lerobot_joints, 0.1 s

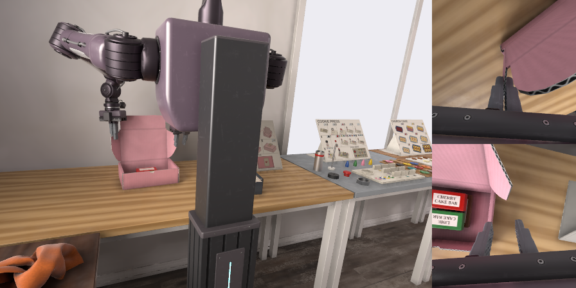R joints 102 17 -118 106 -62 -18 -18, 491 -35 975, 38 1 -92, 25 -96 9, 34. L joints 105 34 -122 76 -73 23 -88, 551 256 1001, -10 -3 -99, -61 -78 9, 2. Torso joints 815. Base. Camera -650 269 1261, 89 -39 -23, -38 -92 6
{"right_j1.pos": 102.2, "right_j2.pos": 16.9, "right_j3.pos": -117.7, "right_j4.pos": 106.0, "right_j5.pos": -61.8, "right_j6.pos": -17.8, "right_j7.pos": -18.5, "right_grip.pos": 30, "left_j1.pos": 104.8, "left_j2.pos": 34.5, "left_j3.pos": -122.3, "left_j4.pos": 75.9, "left_j5.pos": -72.9, "left_j6.pos": 22.7, "left_j7.pos": -88.3, "left_grip.pos": 2, "t1.pos": 815.4, "forward.pos": 0.0, "left.pos": 0.0, "turn_left.pos": 0.0}

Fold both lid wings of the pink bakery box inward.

{"right_j1.pos": 108.6, "right_j2.pos": 22.7, "right_j3.pos": -115.1, "right_j4.pos": 101.9, "right_j5.pos": -61.4, "right_j6.pos": 1.6, "right_j7.pos": -40.0, "right_grip.pos": 36, "left_j1.pos": 105.3, "left_j2.pos": 37.7, "left_j3.pos": -121.7, "left_j4.pos": 80.4, "left_j5.pos": -71.3, "left_j6.pos": 19.8, "left_j7.pos": -86.6, "left_grip.pos": 0, "t1.pos": 814.1, "forward.pos": -0.1, "left.pos": 0.1, "turn_left.pos": 0.0}
